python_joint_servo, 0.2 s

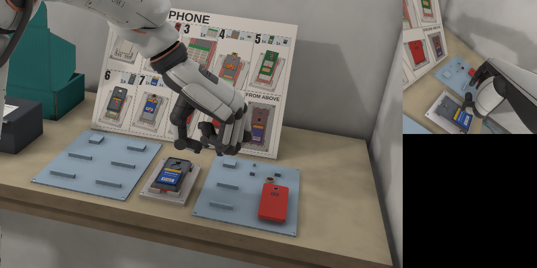R joints 4 10 101 -63 79 75, 598 -165 67, 4 -1 -100, 8 -100 1, 11, tips 24 43 154, 25 88 156, 9 62 105, -14 57 94, -30 55 85. Torso joints 321. Base. Camera -205 -249 486, 90 11 -42, 17 -98 10
arm.servo_j([0.065, 0.169, 1.758, -1.103, 1.386, 1.311])
arm.gripper.move(0.011)
arm.move_thumb(0.024, 0.043, 0.154)
arm.move_index(0.025, 0.088, 0.156)
arm.move_middle(0.009, 0.062, 0.105)
arm.move_ring(-0.014, 0.057, 0.094)
arm.move_little(-0.030, 0.055, 0.085)
torso.move(0.321)
base.move(0.000, 0.000, 0.000)

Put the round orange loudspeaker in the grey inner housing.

arm.servo_j([0.157, 0.220, 1.697, -1.068, 1.279, 1.201])
arm.gripper.move(0.008)
arm.move_thumb(0.024, 0.045, 0.155)
arm.move_index(0.025, 0.086, 0.156)
arm.move_middle(0.009, 0.062, 0.106)
arm.move_ring(-0.014, 0.058, 0.094)
arm.move_little(-0.030, 0.055, 0.084)
